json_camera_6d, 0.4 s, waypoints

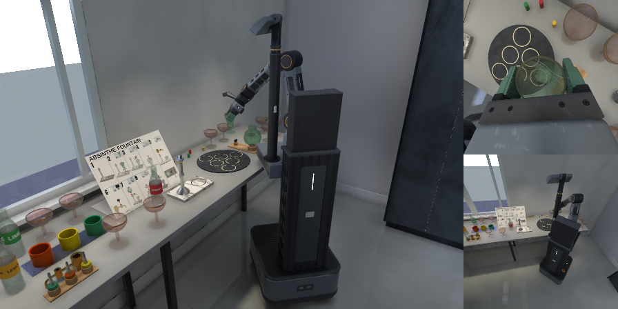R -16 -230 1943, -59 75 29, -5 -40 92, 71. Base. Camera 811, -2 -92 -40
{"arm": {"position": [-0.016, -0.230, 1.943], "rotation": [-0.805, -0.525, -0.277, -0.055, -0.399, 0.915], "gripper": 0.071}, "base": [0.000, 0.000, 0.000]}

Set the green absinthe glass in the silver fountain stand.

{"arm": {"position": [-0.067, -0.145, 1.832], "rotation": [-0.751, -0.436, -0.496, -0.358, -0.363, 0.860], "gripper": 0.069}, "base": [0.000, 0.000, 0.000]}
